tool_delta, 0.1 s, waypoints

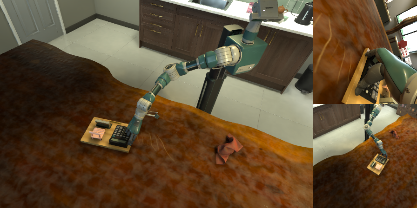R -86 1053 733, -34 94 1, -16 -5 -99, 96, tips 11 -16 120, 23 106 124, 8 108 125, -10 40 66, -21 40 59. Base. Camera 1840, 5 71 70, 100 -7 0

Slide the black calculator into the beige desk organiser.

R496490506507499502499t500500500i503485504m491490502r500500500l500500500 B500500501
